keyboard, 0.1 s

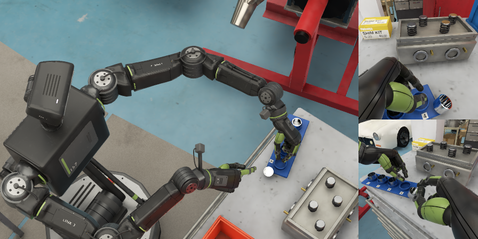R 88 1701 764, 27 75 60, 94 -8 -33, 0, tips 33 78 95, 29 109 121, 6 40 64, -10 38 59, -22 38 54. L 247 1732 813, -26 82 -50, -89 0 46, 0, tips 15 -38 124, 16 -58 126, 7 -44 74, -10 -41 66, -22 -39 60. Camera 2719, -5 87 49, 100 5 0

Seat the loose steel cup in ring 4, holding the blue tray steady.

L> thumb 0 -3 0 index 1 3 0
